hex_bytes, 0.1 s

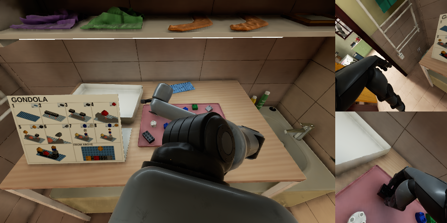R -49 551 574, 0 100 0, -13 0 99, 26, tips 17 25 123, 25 67 125, 6 67 124, -13 40 63. L -506 246 -32, 0 100 0, 96 0 -27, 96, tips 17 13 122, 29 -106 123, 6 -107 125, -18 -107 121. Base. Head -75 45. Camera 594, 0 70 71, 100 0 0

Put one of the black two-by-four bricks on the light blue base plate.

74D8F67998037FE7C7E2C8008008008008008008008008007FF8007EA800800800800800800000800800800800800800800800800800800800800800800800800
